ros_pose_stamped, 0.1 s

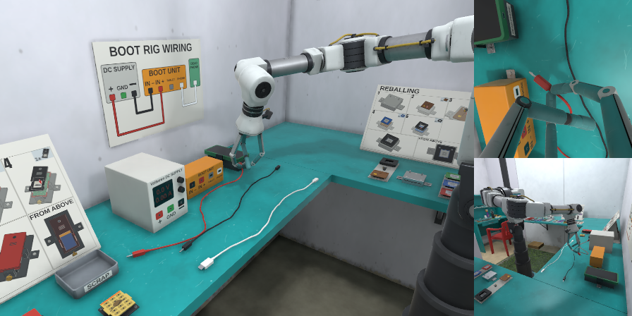R 614 -18 82, 28 -13 -95, -78 55 -31, 29, tips 0 53 155, 3 1 195, -7 1 195. Base. Camera 24 702 487, 60 -71 -38, -76 -65 -1
pose: {position: {x: 0.6135, y: -0.0180, z: 0.0815}, orientation: {x: -0.460, y: 0.874, z: -0.125, w: 0.096}}
gripper: {position: 0.0294}
thumb: {thumb_x: 0.0000, thumb_y: 0.0530, thumb_z: 0.1547}
index: {index_x: 0.0029, index_y: 0.0012, index_z: 0.1947}
middle: {middle_x: -0.0072, middle_y: 0.0005, middle_z: 0.1953}
base: {forward: 0.0000, left: 0.0000, turn_left: 0.000}

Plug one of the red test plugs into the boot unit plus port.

pose: {position: {x: 0.6045, y: 0.0132, z: 0.0801}, orientation: {x: -0.541, y: 0.826, z: -0.115, w: 0.108}}
gripper: {position: 0.0309}
index: {index_x: -0.0092, index_y: -0.0021, index_z: 0.1893}
middle: {middle_x: 0.0025, middle_y: 0.0011, middle_z: 0.1923}
